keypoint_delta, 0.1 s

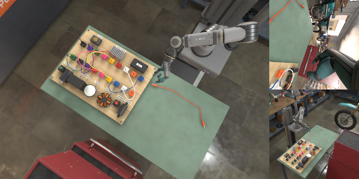R 121 965 301, -70 66 -26, 31 -4 -95, 16, tips 12 19 104, 13 59 106, 6 37 62. Base. Camera 1159, 0 97 24, 100 0 0

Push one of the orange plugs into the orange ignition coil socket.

R501478409520518499499502507t500501500i500500500m500500500 B500500500
